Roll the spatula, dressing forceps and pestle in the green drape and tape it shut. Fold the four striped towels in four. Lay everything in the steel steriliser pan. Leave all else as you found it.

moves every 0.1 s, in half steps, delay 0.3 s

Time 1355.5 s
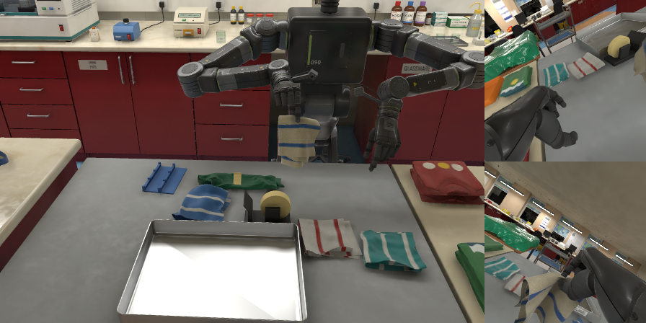C530 R540620516512572432498431427000t515539623i516555624m506545563r490543556l478542551e459615591 L597654515474597501503499600036t515488624i515418625m506456574r490460566l478461559e685601567

R463480481502500501500
R464480479
R462482478
R461482480
R461482480
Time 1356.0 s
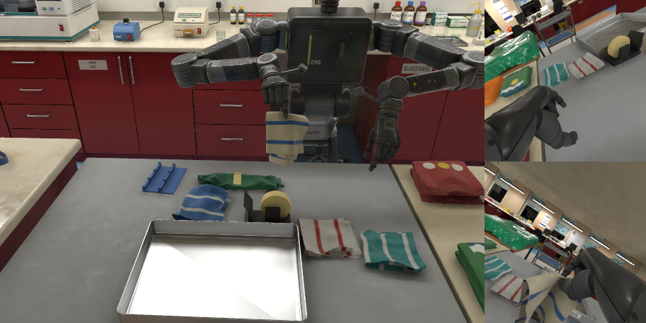C530 R531615512512574433498433426000t515539623i516555624m506545563r490543556l478542551e455610595 L597654515474597501503499600036t515488624i515418625m506456574r490460566l478461559e685601567

R460484482
R460488482
R463488484
R471490486
R478492490
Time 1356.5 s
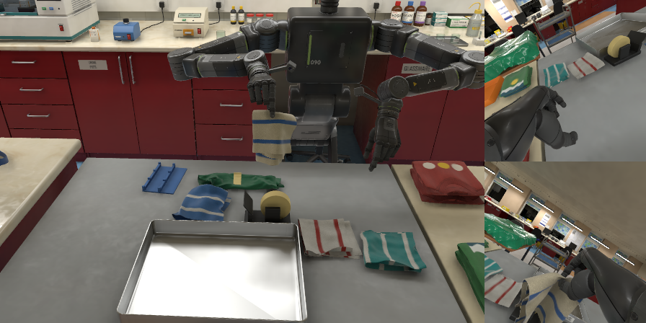C530 R521612506512574433498433426000t515539623i516555624m506545563r490543556l478542551e452606600 L597654515474597501503499600036t515488624i515418625m506456574r490460566l478461559e685601567

R483496493
R492496498
hold
hold
hold
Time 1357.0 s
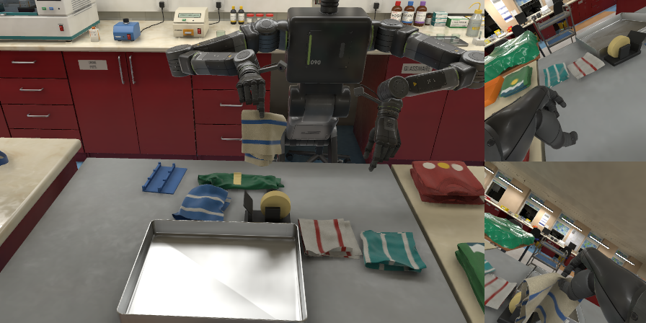C530 R515611502512574433498433426000t515539623i516555624m506545563r490543556l478542551e450604603 L597654515474597501503499600036t515488624i515418625m506456574r490460566l478461559e685601567

hold
R502498504
R504496505
hold
hold
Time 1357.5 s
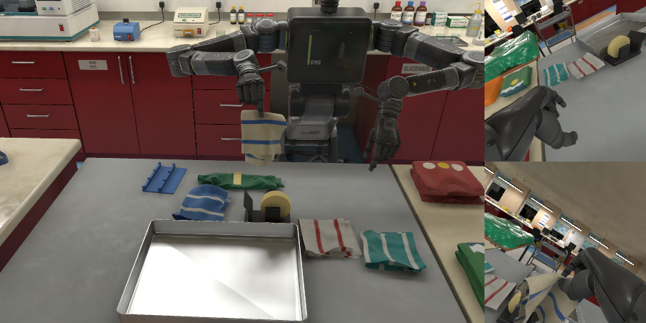C530 R515611502512574433498433426000t515539623i516555624m506545563r490543556l478542551e450604604 L597654515474597501503499600036t515488624i515418625m506456574r490460566l478461559e685601567

hold
hold
hold
hold
hold
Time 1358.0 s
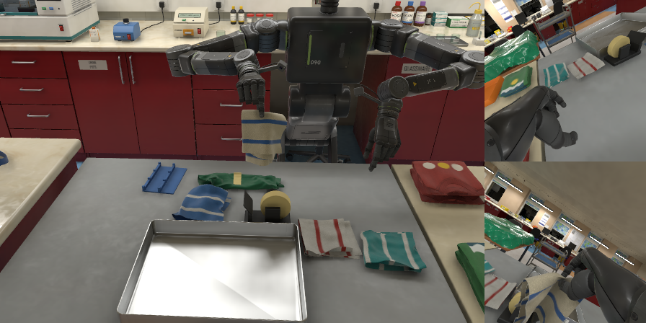C530 R515610503512574433498433426000t515539623i516555624m506545563r490543556l478542551e450604604 L597654515474597501503499600036t515488624i515418625m506456574r490460566l478461559e685601567

hold
hold
hold
hold
hold
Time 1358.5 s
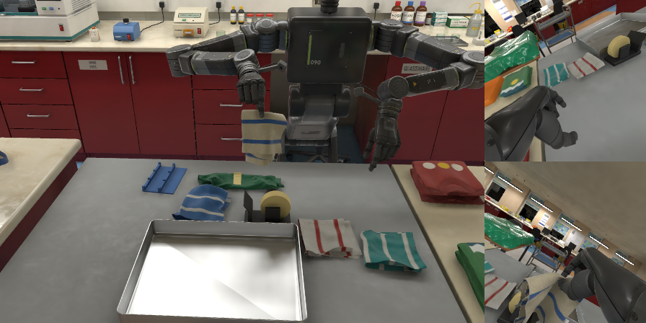C530 R515610503512574433498433426000t515539623i516555624m506545563r490543556l478542551e450604603 L597654515474597501503499600036t515488624i515418625m506456574r490460566l478461559e685601567

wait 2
B502498500
B508493500
B518484500
B529475500
B537468501
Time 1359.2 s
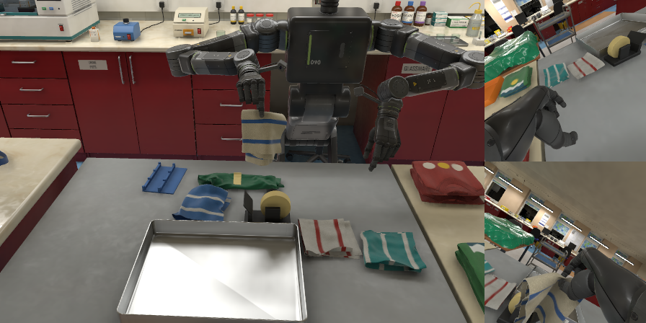C530 R515610502511573433498433426000t515539623i516555624m506545563r490543556l478542551e449604602 L597653514474596501503500600036t515488624i515418625m506456574r490460566l478461559e684601566

B542463501
B546459500
B546459500
B545461500
B541465501
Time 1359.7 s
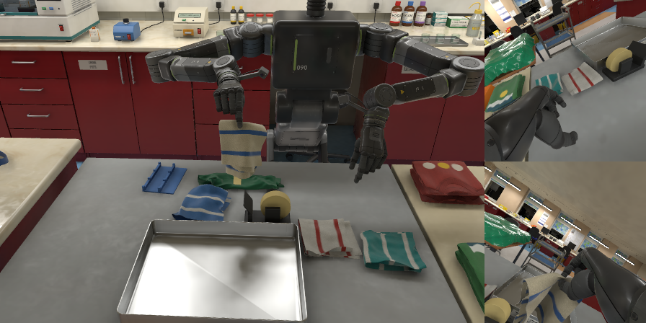C530 R499611484512574433498433426000t515539623i516555624m506545563r490543556l478542551e435604587 L580654496474597501503499600036t515488624i515418625m506456574r490460566l478461559e670601551

B535469500
B526476500
R505494507 B517485500
hold
hold
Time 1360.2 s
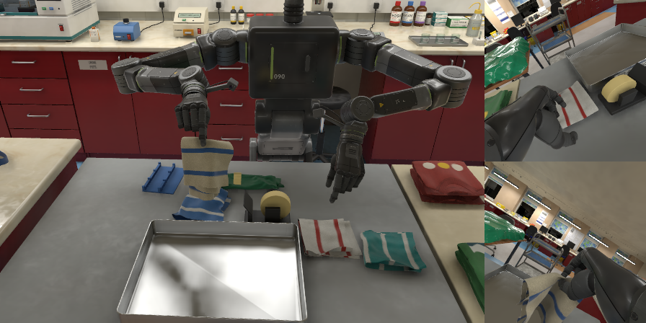C530 R478611462512574434498433426000t515539623i516555624m506545563r490543556l478542551e415604565 L560654475474597502503499600036t515488624i515418625m506456574r490460566l478461559e650601529

hold
hold
hold
hold
hold
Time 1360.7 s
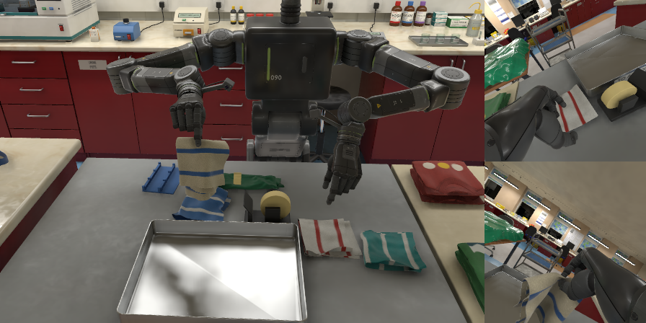C530 R477610461512573433499433426000t515539623i516555624m506545563r490543556l478542551e411604561 L559653473474596501503500600036t515488624i515418625m506456574r490460566l478461559e647601526

hold
hold
hold
hold
hold
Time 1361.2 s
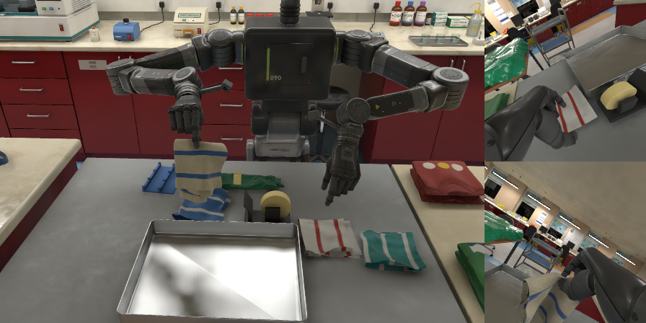C530 R476611460512574433498433426000t515539623i516555624m506545563r490543556l478542551e411604561 L558654472474597501503499600036t515488624i515418625m506456574r490460566l478461559e646601525

hold
hold
hold
hold
hold
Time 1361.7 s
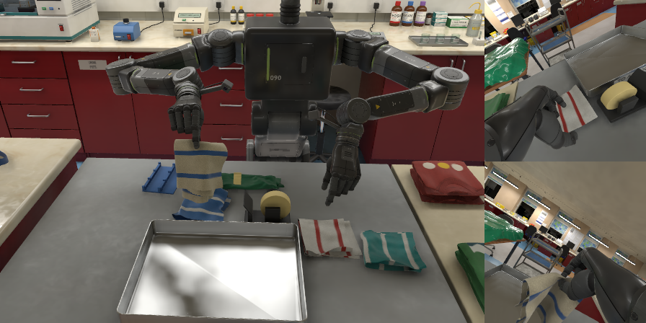C530 R476611460512574433498433426000t515539623i516555624m506545563r490543556l478542551e411604561 L558654472474597501503499600036t515488624i515418625m506456574r490460566l478461559e646601525

hold
hold
hold
hold
hold
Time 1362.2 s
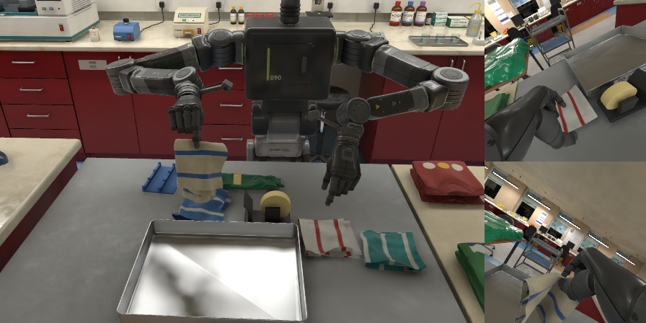C530 R476611460512574433498433426000t515539623i516555624m506545563r490543556l478542551e411604561 L558654472474597501503499600036t515488624i515418625m506456574r490460566l478461559e646601525

hold
hold
hold
hold
hold
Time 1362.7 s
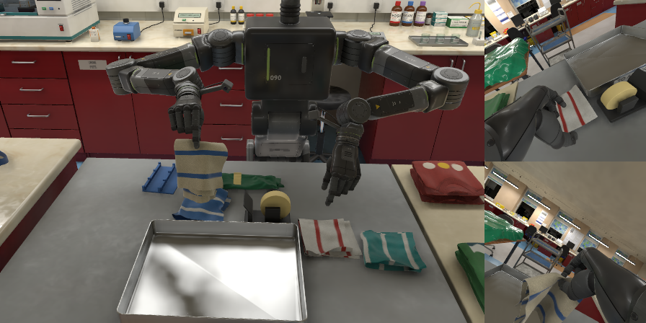C530 R476611460512574433498433426000t515539623i516555624m506545563r490543556l478542551e411604561 L558654472474597501503499600036t515488624i515418625m506456574r490460566l478461559e646601525

hold
hold
hold
hold
hold
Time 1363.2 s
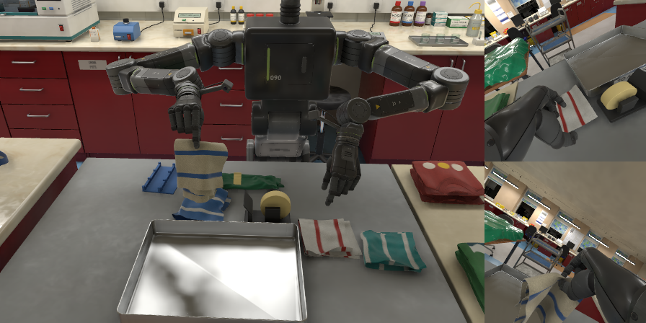C530 R476611460512574433498433426000t515539623i516555624m506545563r490543556l478542551e411604561 L558654472474597501503499600036t515488624i515418625m506456574r490460566l478461559e646601525

hold
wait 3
R499498495
R498500487503500499500
R495502476505500499500
R494502466507500500500
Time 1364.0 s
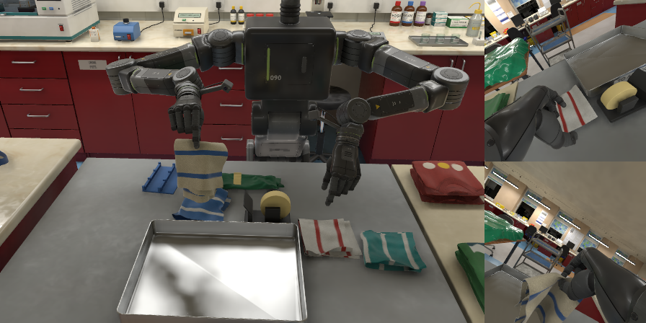C530 R476611460512574433498433426000t515539623i516555624m506545563r490543556l478542551e411604561 L558654472474597501503499600036t515488624i515418625m506456574r490460566l478461559e646601525

R492504458509500501500
R491506451509500501500
R490506448510500499500
R489506447510500499500
R488508449512500500500
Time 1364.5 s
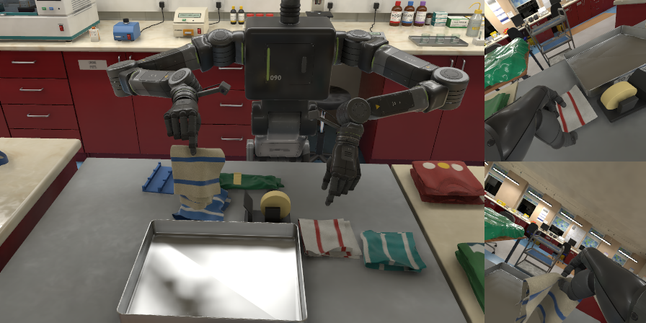C530 R475612453512577437498437423000t515539623i516555624m506545563r490543556l478542551e413604557 L558654472474597501503499600036t515488624i515418625m506456574r490460566l478461559e646601525

R488510449511500502500
R490510448509500501500
R490512448509500501500e523490465
R488514449509500501500
R488514449507500500500
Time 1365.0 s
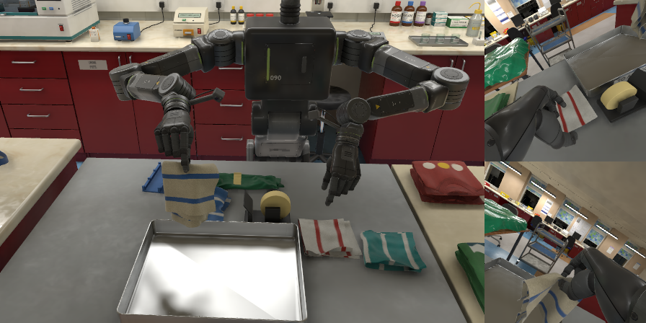C530 R472615440513582445498445417000t515539623i516554624m506545563r490543556l478542551e417604548 L558654472474597501503499600036t515488624i515418625m506456574r490460566l478461559e646601525

R488514449508502498500
R489514450509502501500
R489516450509500501500
R491520451509500501500
R491520451507500500500i502487495
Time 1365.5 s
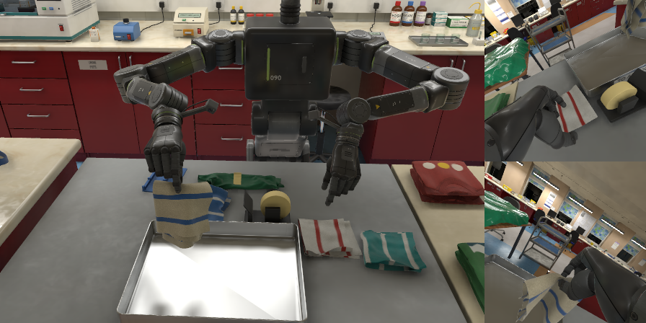C530 R469619427513586451498451413000t515539623i516554624m506545563r490543556l478542551e424602540 L558654472474597501503499600036t515488624i515418625m506456574r490460566l478461559e646601525

R492520454504500500500
R494524455504500500500
R493528457504502500500t502514495
R495530456504502500500
R496530459
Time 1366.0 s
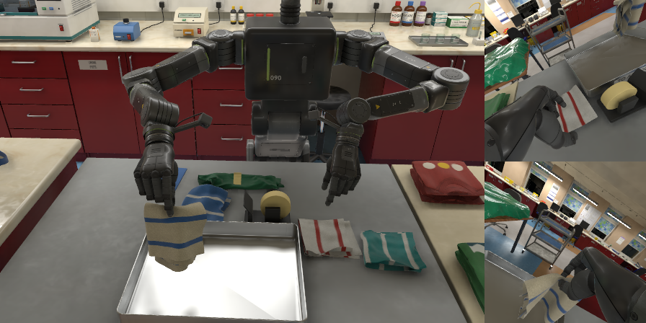C530 R467625415513590458498458409000t515539623i516554624m506545563r490543556l478542551e433601530 L558654472474597501503499600036t515488624i515418625m506456574r490460566l478461559e646601525

R498526464502500501500
R496524470502500501500
R499516478502500501500
R499510486
R499504495
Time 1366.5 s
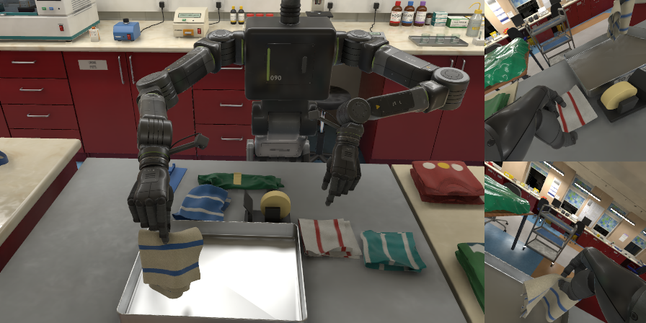C530 R465633404513591462498461408000t514539623i516554624m506545563r490543556l478542551e445602522 L558654472474597501503499600036t515488624i515418625m506456574r490460566l478461559e646601525

hold
hold
hold
hold
hold
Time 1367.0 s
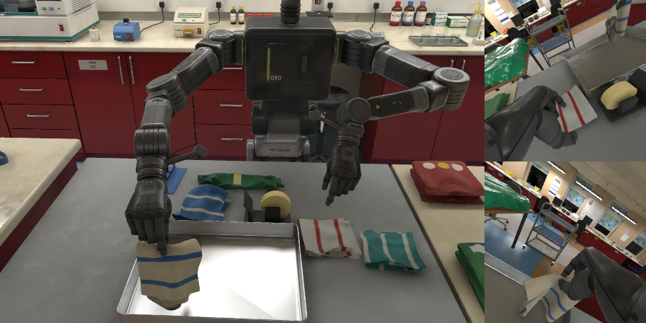C530 R465636400513592462498462407000t514539623i516554624m506545563r490543556l478542551e451602519 L558654472474597501503499600036t515488624i515418625m506456574r490460566l478461559e646601525

hold
hold
hold
hold
hold
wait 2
